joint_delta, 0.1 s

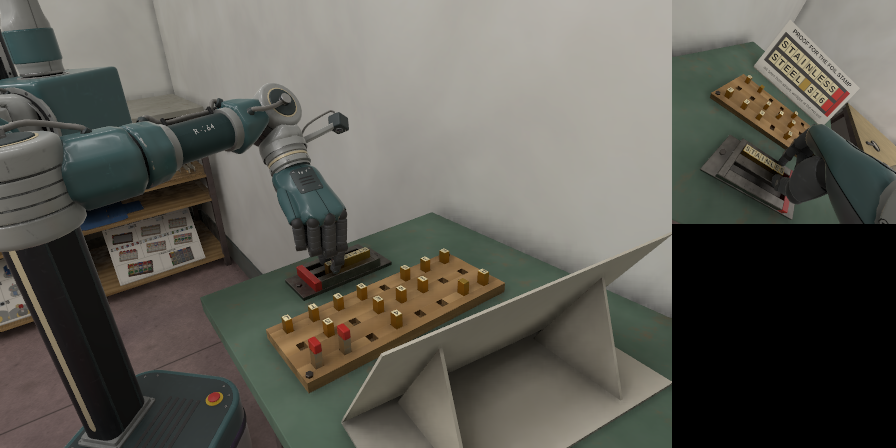R joints 91 38 -91 104 54 -104 109, 577 -145 37, 2 -2 -100, 69 -73 3, 5, tips 15 32 125, 16 62 126, 6 44 66, -10 41 59, -21 40 54. Torso joints 548. Camera 738 -672 353, -24 87 -43, 97 23 -9

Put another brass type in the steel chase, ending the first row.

R507502506501506494494502t500499500i499502500m500501504r500500503l500500503
